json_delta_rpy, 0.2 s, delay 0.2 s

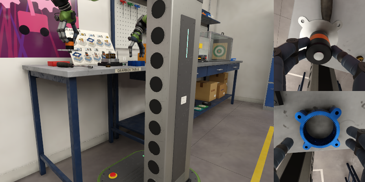R 308 -218 925, 0 0 -100, 2 -100 0, 91, tips 0 -55 145, 12 54 147, -12 54 147. L 375 225 996, 0 0 -100, 28 -96 0, 33, tips 0 26 145, 12 -23 146, -12 -25 146. Base. Camera -521 670 918, 67 -72 -20, -73 -68 1

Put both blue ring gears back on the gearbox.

{"right": {"position": {"x": -0.3, "y": -0.8, "z": -14.9}}, "left": {"grip": 0.14}}
